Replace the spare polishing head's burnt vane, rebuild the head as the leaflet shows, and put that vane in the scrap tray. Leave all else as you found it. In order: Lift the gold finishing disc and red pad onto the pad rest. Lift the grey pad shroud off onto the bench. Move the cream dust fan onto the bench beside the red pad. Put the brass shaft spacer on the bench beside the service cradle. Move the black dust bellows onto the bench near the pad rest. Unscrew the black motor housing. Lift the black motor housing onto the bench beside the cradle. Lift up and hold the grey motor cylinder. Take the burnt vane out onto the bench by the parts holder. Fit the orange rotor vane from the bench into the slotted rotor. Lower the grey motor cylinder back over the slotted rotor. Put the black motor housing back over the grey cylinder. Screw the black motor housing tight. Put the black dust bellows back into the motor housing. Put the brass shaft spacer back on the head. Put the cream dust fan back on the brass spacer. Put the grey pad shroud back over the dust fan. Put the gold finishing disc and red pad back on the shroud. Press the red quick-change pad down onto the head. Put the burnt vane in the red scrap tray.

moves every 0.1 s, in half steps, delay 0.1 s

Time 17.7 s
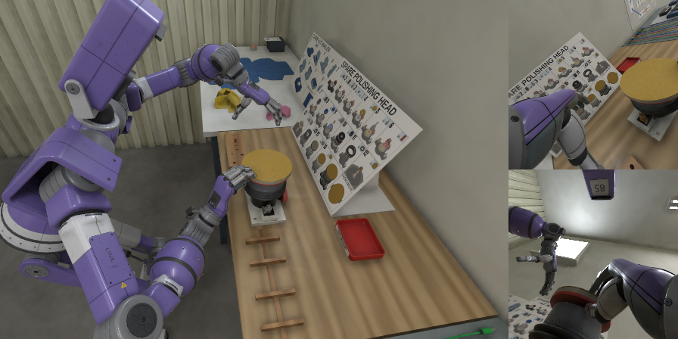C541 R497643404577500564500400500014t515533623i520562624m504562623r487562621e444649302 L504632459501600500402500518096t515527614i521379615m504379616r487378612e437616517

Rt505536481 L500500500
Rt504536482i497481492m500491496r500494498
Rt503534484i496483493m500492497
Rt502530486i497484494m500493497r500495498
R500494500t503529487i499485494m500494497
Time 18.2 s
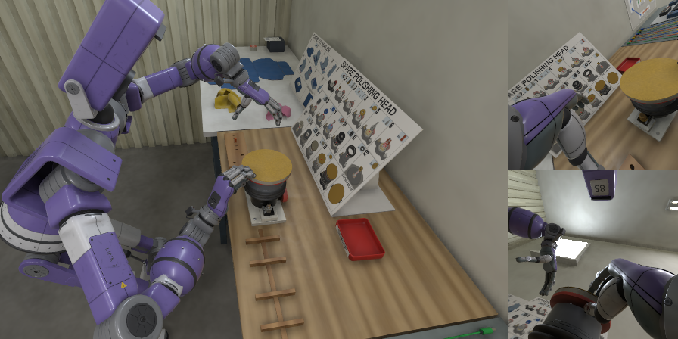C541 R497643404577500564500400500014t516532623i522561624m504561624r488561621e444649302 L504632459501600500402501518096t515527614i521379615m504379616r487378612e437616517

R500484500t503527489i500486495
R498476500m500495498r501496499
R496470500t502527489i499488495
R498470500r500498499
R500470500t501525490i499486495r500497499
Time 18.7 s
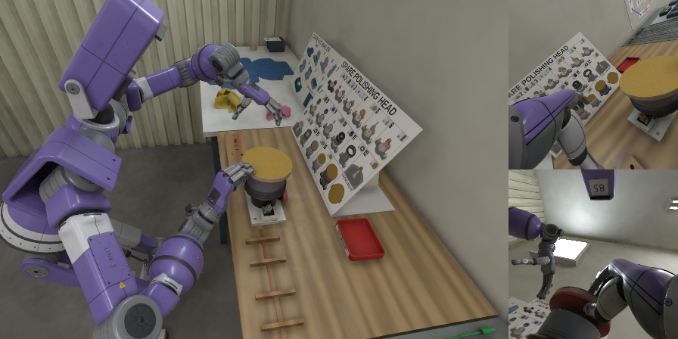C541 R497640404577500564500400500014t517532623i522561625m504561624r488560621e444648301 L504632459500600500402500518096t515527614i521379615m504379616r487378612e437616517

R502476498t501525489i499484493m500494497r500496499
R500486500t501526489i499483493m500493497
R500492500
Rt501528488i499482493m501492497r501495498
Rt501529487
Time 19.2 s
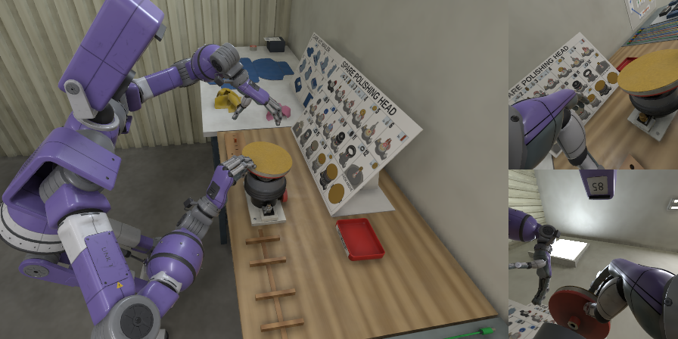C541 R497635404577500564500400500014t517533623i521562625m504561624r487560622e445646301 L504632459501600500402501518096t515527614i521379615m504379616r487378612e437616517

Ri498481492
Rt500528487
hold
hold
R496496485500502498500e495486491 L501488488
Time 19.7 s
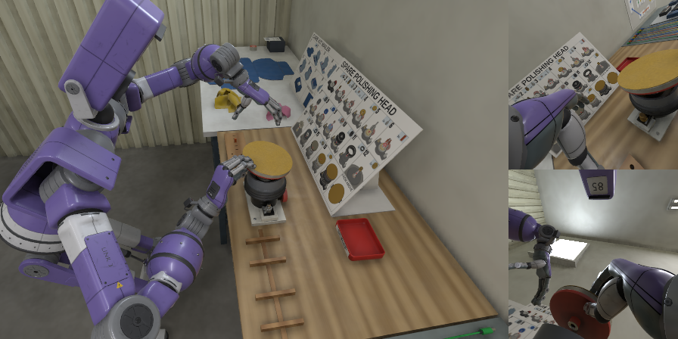C541 R497634403577500564500400500013t517534623i519563625m504561624r488559621e445646301 L504632459501600500402501518096t515527614i521379615m504379616r487378612e437616517

R491490463500506496500e481472473 L504470468
R484484434500508496500t499528488i501480492m500492496r500497499e461454457 L509450443
R479488411500512496500e444442447 L512438421
R476496400499514494500 L515436409
R474510398499514494500 L516440401
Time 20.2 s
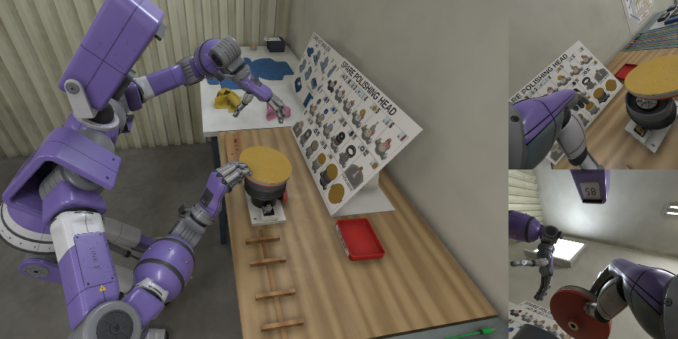C541 R494632391580499559498400500013t517533623i519562625m504561624r488559621e437637293 L506623449500600500402500518096t515527614i521379615m504379616r487378612e445610510

R478530405499514494500t499527488i501481492 L517456397500500500500e552454418
R481550413499514494500 L515474393e544462419
R483570425499514494500 L516510401e537484428
R486588438499514494500 L515548411
R491598457501514494500t498527489i499482493 L512580435
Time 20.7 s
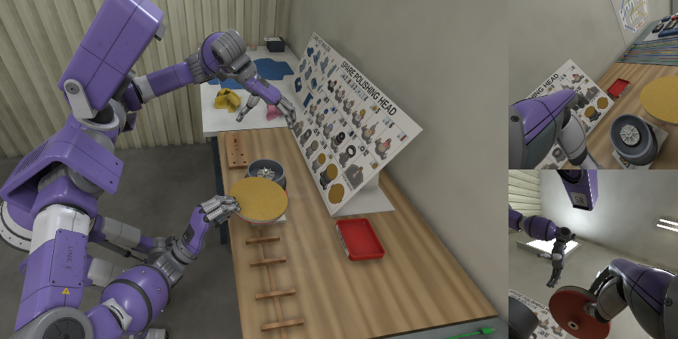C541 R488639369586496550494400502013t517533623i521562625m504561624r488560621e425627286 L509614425500600500402500518096t515527614i521379615m504379616r487378612e458600489

R494606471501514494500 L505602458
R496606483499514494500 L502596480
R497600492499512494500 L501574492
R498578498499510496500 L500542498
R500558500e513540522 L500526500
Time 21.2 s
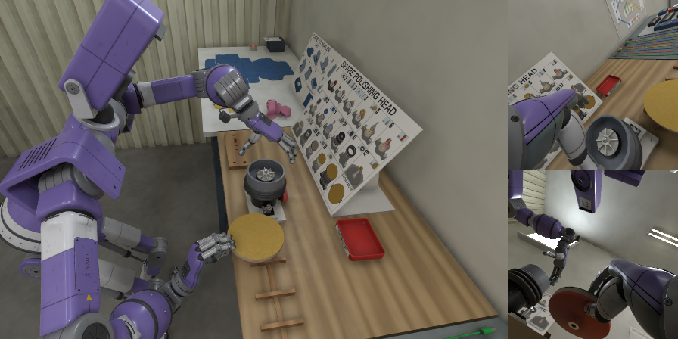C541 R486666359592491539488401504014t516532623i522561624m504561624r488560622e429642291 L511636412500600500402500518096t515527614i521379615m504379616r487378612e461611485

R500538500 L500510500
R502526502t499527489i499484494m500493497r500496499
R500516502
hold
R500502500
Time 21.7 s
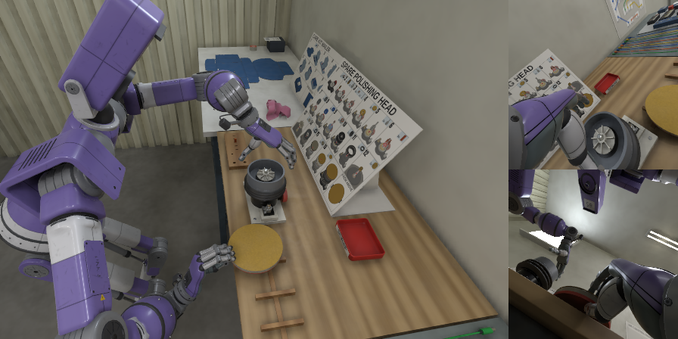C541 R486676359592490537488401505014t516533623i522562625m504561624r487560622e431649295 L511639412500600500402500518096t515527614i521379615m504379616r487378612e461614485

R500502500t498526490
Rt498524490i498485494
R500502500500500502500t499512496i499492497m500497498r500498500 L500510500
Rt500500499i501500500m500501500r500501500 L498524500500500502500e497506506
Rt500499500i501501500 L498538500
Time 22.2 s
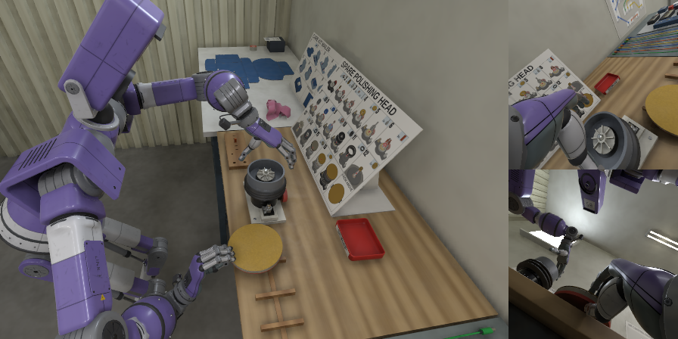C541 R486676359592490537488401505014t515532624i521562625m504561624r487560622e431649295 L511639412500600500402500518096t515527614i521379615m504379616r487378612e461614485

Rt500498500i501501500m500501500r500502500 L500544500
Rt500497500i500501500m500502500r500502500 L500542500
Rt500496500i500502500m500503500r500503500 L500532500
Rt499487501i500509500m500510500r500511499 L500518500
Rt499485502i499511500
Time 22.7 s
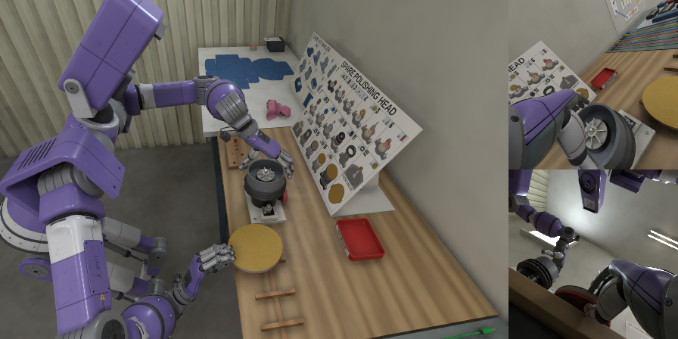C541 R486676359593491537488401505019t516532623i522566625m504565624r487564622e430649295 L511649412499600500402499518096t515527614i521379615m504379616r487378612e460618486

Rt499483502m500506501
Rt499482502i499502500 Lt500500501i500501500
Rt499481502i500498500 Lt500495503i500506504m500504503r500504503
Rt499479502
Rt499478502 Lm500504503r500504503
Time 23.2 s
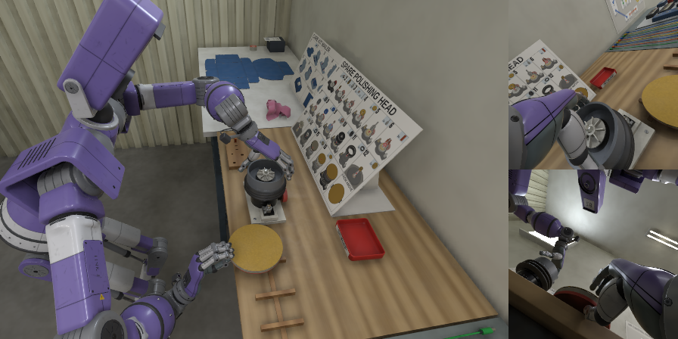C541 R486676359592491537488401504031t516529623i521575625m503573625r487574621e430649295 L511650412500600500402500518096t515527615i521380615m504379616r487378612e460619486

Rt499477502 Lt500498501i500505503m500504503r500504503
Rt499476501 Li500505503m500504503r500504503
Rt499474501 Lt500499501i500503502m500504503r500504503
Rt499473501 Lt500498502i500499500m500505503r500505503
Rt499472501 Lt500497502i500499499m500505503r500505503
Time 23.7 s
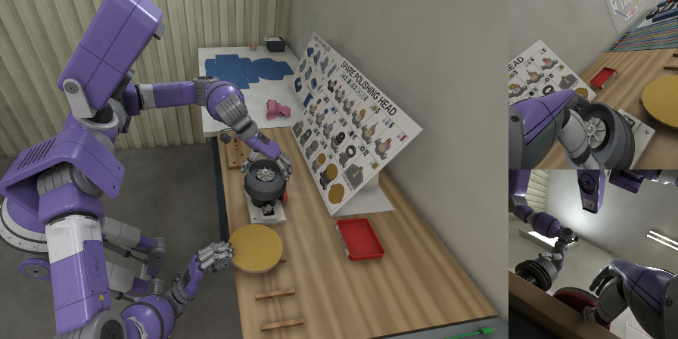C541 R486676359592490537488401504032t515527623i521574625m503573625r487574621e430649295 L511650412500600500402500518096t515521618i521386620m504386621r488385617e460619486

Rt499471501 Lt500497502m500505503r500505503
Rt499470500 Lt500495503m500501500r500505502
Rt499469500 Lt500495503m500500499r500505502
Rt499469500 Lt500494503m500500499r500505501
Rt499468500 Lt501487503i500505502m500505501r500501500
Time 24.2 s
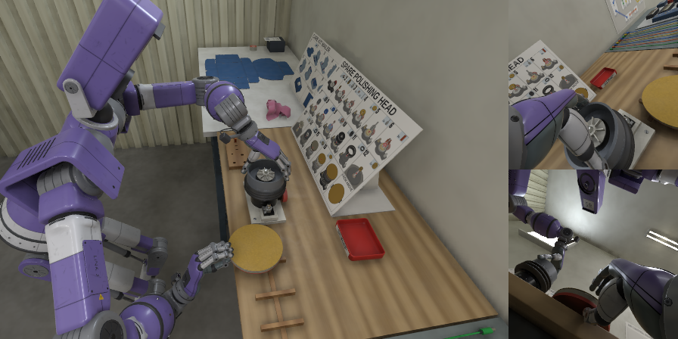C541 R485675359592490537488401504034t515525623i521574625m503573625r487574621e430649295 L511650412500600500402500518096t515518621i521385619m504388623r487392621e460619486

Lt501470506i499515505m500512503r500504501
Rt499467499 Lt501454503i499524506m500518503r501506502
Rt499466499 Lt501453502i499525506m500519503r501508502
R499512496 Lm500520502r501509502
R483512490 Lt500456501r501510502
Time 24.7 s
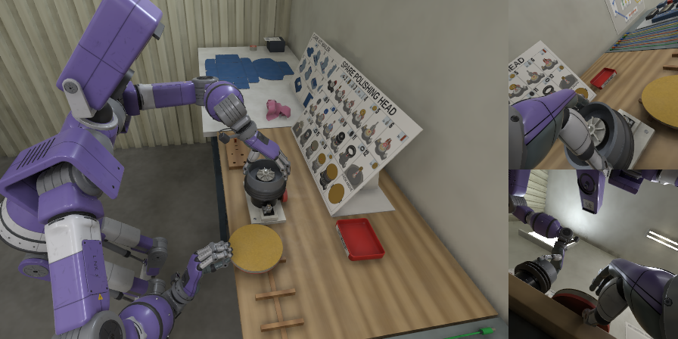C541 R485675359592490537488401504036t515523624i521574625m503573625r487574621e430649295 L510650412500600500402500519096t516510623i521389620m504389623r487392621e460619486

R470506484t499470498 Lm501520502r501509502
R464488483502500502500t500505500 Li499522505
R469462488503500506500t500523501 Lt499455501m501519502r501505502
R485434494506500513500t500525501
R498428498506500513500 Lr501507502
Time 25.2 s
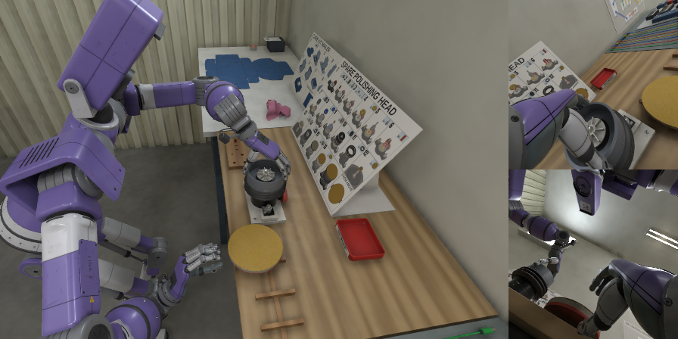C541 R478671356593494537492400503049t515509625i521573625m503573625r487574621e427645292 L511650412501600500402501519096t516511623i521390621m504390624r487393621e460619487

R502444500505500511500 Lr502510502
R502464500503500506500t500503500
R502482500
R502492498
hold
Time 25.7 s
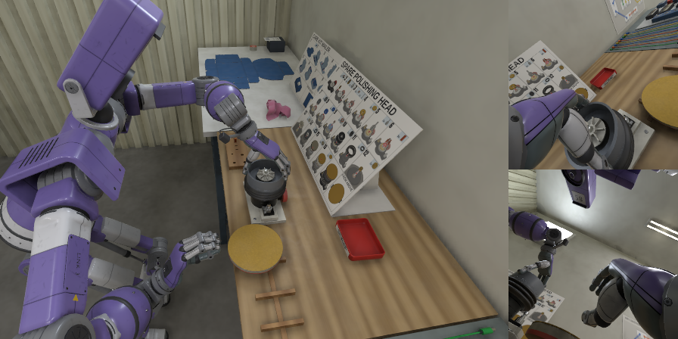C541 R478661356593499536499400500038t515520625i521573625m503573625r487574621e424634287 L510650412500600500402500519096t516512623i521390620m504389624r487392621e460619487

Lt498454501
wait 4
R502502500 Lt497455501i499521505m501520502
hold
R502502500
hold
hold
R526488505499500506500 L504496500
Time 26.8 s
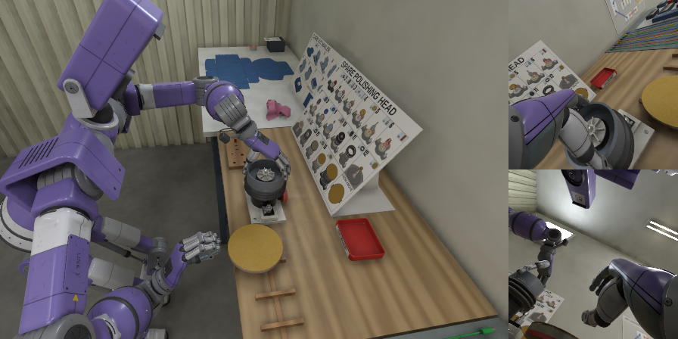C541 R478661356593499536499400500038t515520625i521573625m503573625r487574621e424634287 L510650412500600500402500518096t515512623i521390620m504389624r487392621e460619486

R553476513497500512500 L504488500
R578462518494498515500 L504480500
R590456521494500517500 L502476500
R592452523492500519500 L500472498
R587452527489500523500 L500468500
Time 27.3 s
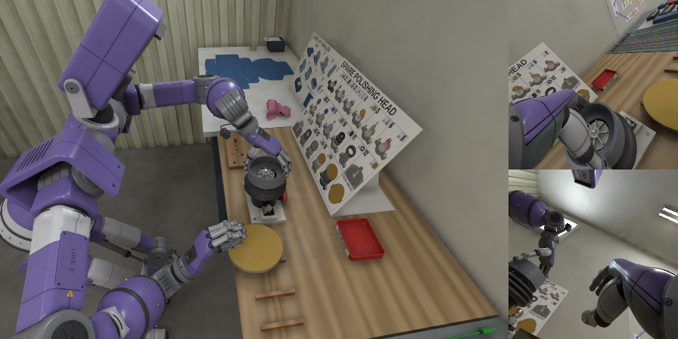C541 R495653360593511536510401503038t515520625i521573625m503573625r487574621e425629286 L511646413500600500402500518096t514511623i522389620m504389624r487392621e461617486

R569460525488498529500 L500460500
R554466523486498535500 L500458500
R544470522483498536500 L500470500t497456501i498521505m501521502r503511503
R541470523483496536500 L500482500
R541472525483496536500
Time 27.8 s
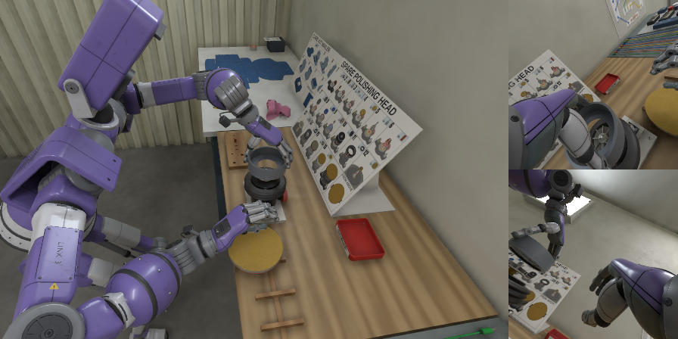C541 R511645366585539535536408515038t515520625i521573625m503573625r487574621e426622285 L511638412500600500402500518096t514511623i521389620m504389624r487392621e461613485

R543470525483498538500 Lr502513503
R541470527485498536500
R537472525486496535500
R530476522489496527500
R522482517492496519500
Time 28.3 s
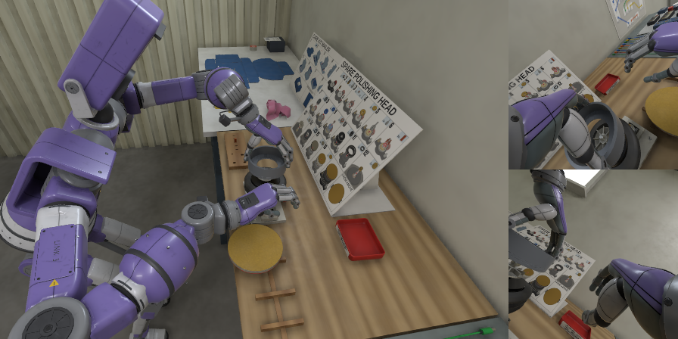C541 R521639372567568530562427528038t515520625i521573625m503573625r487574621e431621287 L511637412499600500402499518096t514511623i521389620m504389624r487392621e461612485

R513490512495498511500 Lt499457501m501522502
R505496505497500506500
hold
R500500500500500502500
hold
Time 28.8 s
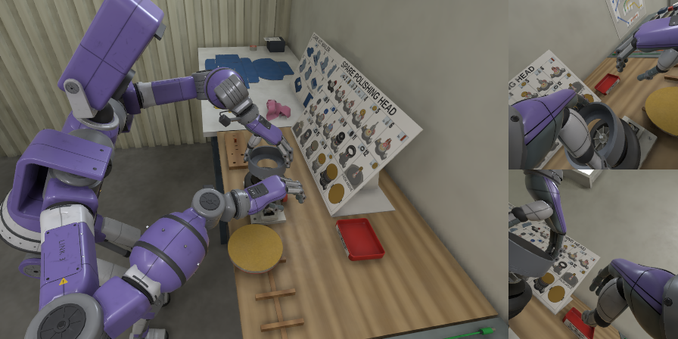C541 R523638374561574528567433530038t515520625i521573625m503573625r487574621e436622289 L511637412499600500402499518096t514511623i521389620m504389624r487392621e461612485

hold
hold
Rt500497500i499504501m501497498r500499500
Rt500488501i498514502m501483488r501490497
Rt500477501i496525501m501475472r502471478 Lt500458502i497521505
Rt500472499i495526498m502475457r503467457
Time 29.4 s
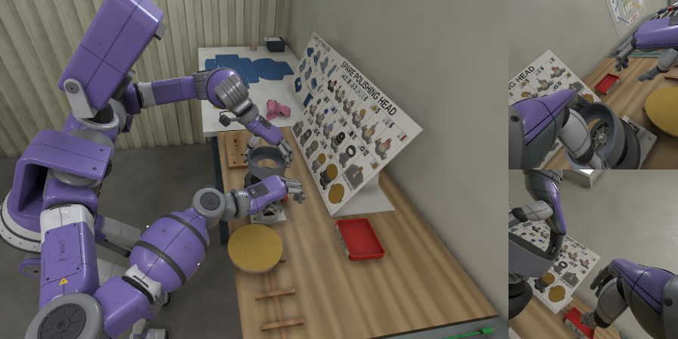C541 R523638374561574528568433531044t515514625i520583627m504562618r488568619e436622289 L511637412499600500402499518096t514511623i521389620m504389624r487392621e461612485

Rt500479497i496517496m501487463r501479453
Rm501496481r500494468
Rm501500492r501500489
Rr500501495
hold
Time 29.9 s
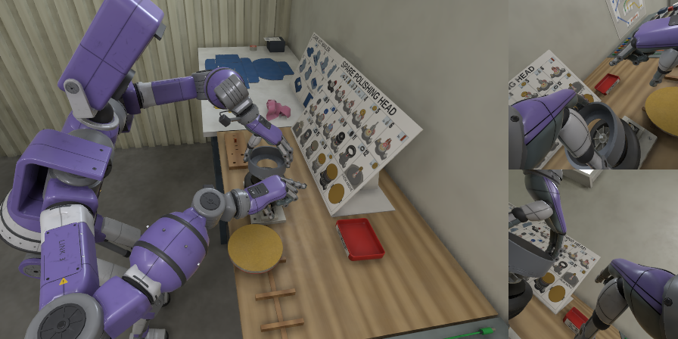C541 R523638374561574528568433531069t515488623i515601625m506544576r490539569e436622289 L511637412499600500402499518096t515511623i521389620m504389624r487392622e461612485

R500494502t500508501i500498500m500500499 L500496504
R498474514497500508500t500513501i500492500 L502484518
R494448530492498515500t500515501i500490500e540484517 L503474539e484484530
R489428553487496523500t500513500e568474535 L508488569
R483420568485494526500t500513500i500492499 L509510594
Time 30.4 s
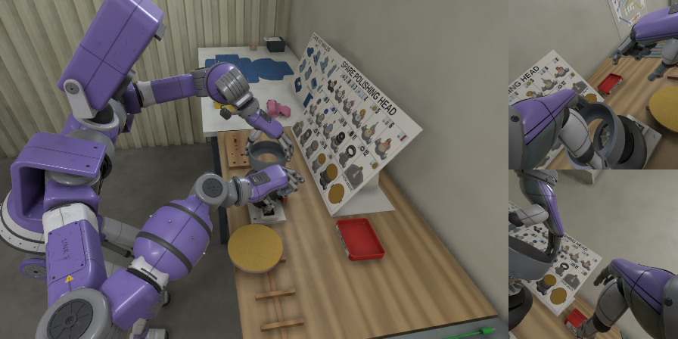C541 R522631377555579526572439533050t515502624i515591626m506544574r490540566e440620291 L511634418500600500402500518096t515511623i521389620m504389624r487392622e460611487

R480420584484494530500t500507500i500489500 L511530604t497458502r503513503
R475430592484494530500t500506500i500490500 L509538604
R472448597482494530500t500504500i500495500 L510542600
R472476599482494530500i500497500 L510544598
R477520590484496530500t500499500e561468594 L508548596e447524556
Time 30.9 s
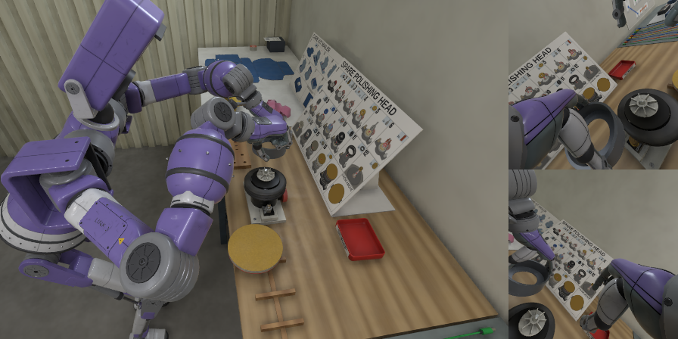C541 R515615399532594516582465544033t515513624i515579625m506544574r490540566e464610310 L514642443499600500402500518096t515512623i521389620m504389624r487392622e449617505

R485562575484496530500t501506500i501491499m500500499r500500499 L508550596502498498500e445522552
R492590549484496530500t500501500i499500500m499500500r501500500 L509552594e448522544
R497600528484496528500i500502500m500500501 L509554592e451522538
R501586512489496523500m500500501r500500501 L511558594500500500500
R501560506492496515500 L509556592i498520505m501523503
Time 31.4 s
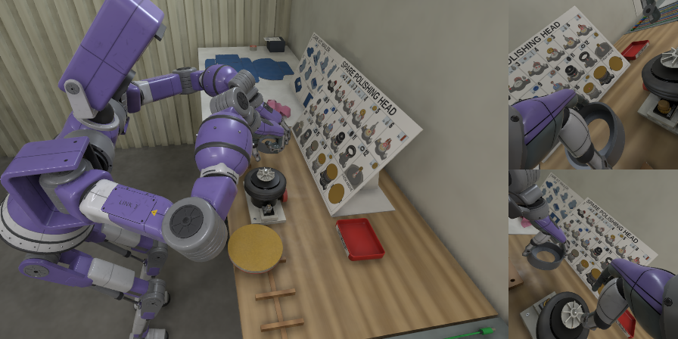C541 R511633413506600503586494550030t515516624i515578625m506544575r491540566e476609328 L517656468500600501402500518096t515512623i521389620m504389624r487392622e436623517

R502532502 L509558592
R500514500498500504500 L508558584
R500504500 L506558565
R500502500500500500500 L505550545
L502536520
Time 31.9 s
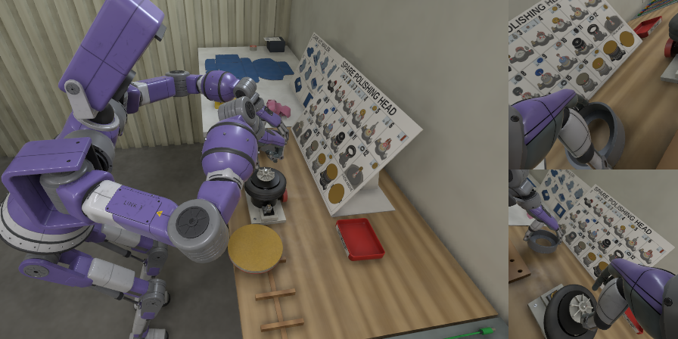C541 R511639414500600500586500551031t515515624i515579625m506544575r490540566e477613330 L519671488500600500402500518096t515512623i521389620m504390624r487393622e427629522

L501524506t496459502m501523502
L500512500
L500506500
hold
hold
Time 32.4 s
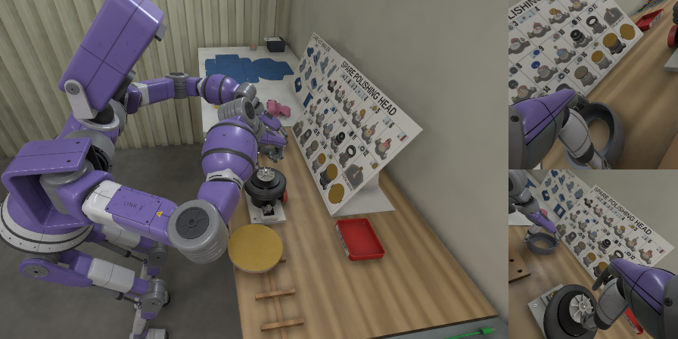C541 R511639414500600500586500552031t515515624i515579625m506544575r490540566e477613329 L519675490501600501402500518096t514512623i521389620m504389624r487392622e426631523

L500502500500500500500
hold
R500498500
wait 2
R500504500 Lt497461502i498519504m501520502r503512502
R500522500 Lt498482503i499509503m500511502r502506502
R500542500 Lt500501500i500500501m500500501r500499500
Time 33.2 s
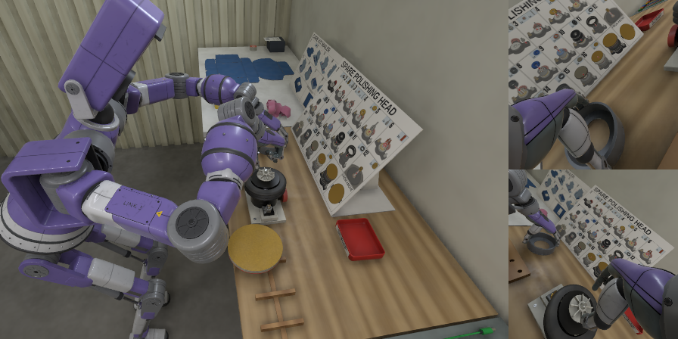C541 R511639414500600500586500552031t515515624i515579625m506544575r490540566e477613329 L519675490501600501402500518096t514512623i521389620m504389624r487392622e426631523

R500544500 Li500499500m500499500r500499500
R500532500 Lt500501500i500499499m500499499r500499499
R500520500 Lt500500501i500499498m500498498r500498498
Lt500501500i500498497m500497497r500497498
R500504500 Lt501507496i500489492m500493494r501492494
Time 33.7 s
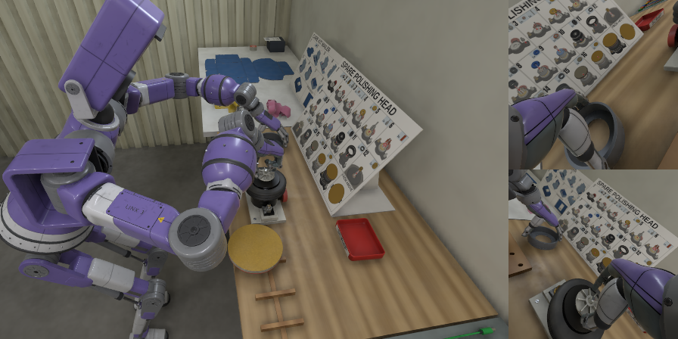C541 R511647413500600500586500552031t515515624i515579625m506544575r490540566e476618328 L519675490501600501402500518096t514516621i521387619m504387624r487390621e426631523

Lt501513491i500485489m500489491r501489492
Rt500506500i500495500 Lt501514490m500493494r500491494
Lt499506495i500495497m500498498
Ri500495500 Lt500500499i500501501
Rt500504500i500495500 Lt500497502i500503504
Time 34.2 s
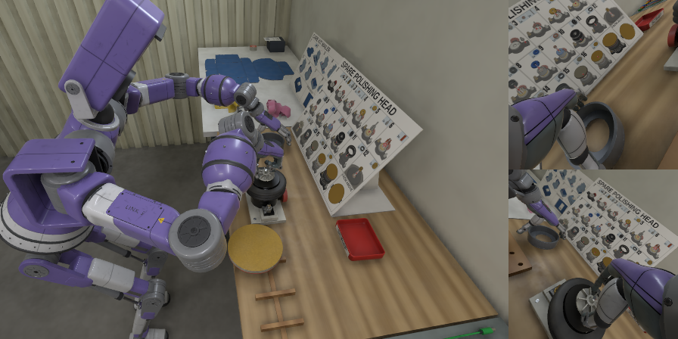C541 R511648413500600500586500552026t515519624i515575625m506544575r490540566e476618328 L519676490500600501402500518096t515531612i521371608m504377615r487379613e426631523

Rt500504500i500495500 Li500504503
Rt500504500i500495500 Li500504504
Rt500504500i499500500 Li500505503
Rt500501500i500498500
Rt500505499i500493499m500500499r500500499
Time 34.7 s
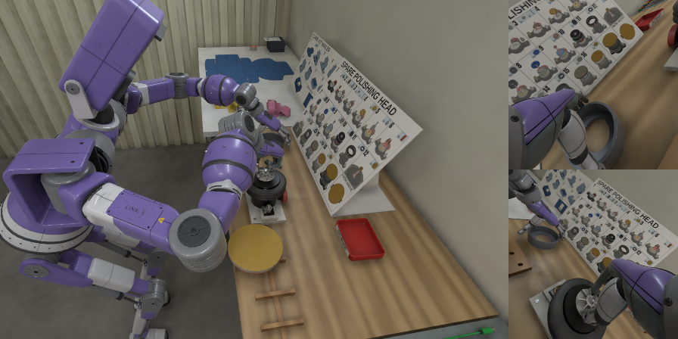C541 R511648414500600500586500552020t515523625i515572626m506544575r490540566e476618328 L519676490501600501402500518096t515527614i521377613m504378616r487378613e426631523

Rt500509498i501488498m500500497r500500497 Li500501501
Rt501511497i502486497
R500500500m500500497r500500497
Rt501510498i501489497m500500497r500500497 L500486500
Rt500506499i500492498m500500497 L500464500e502480502
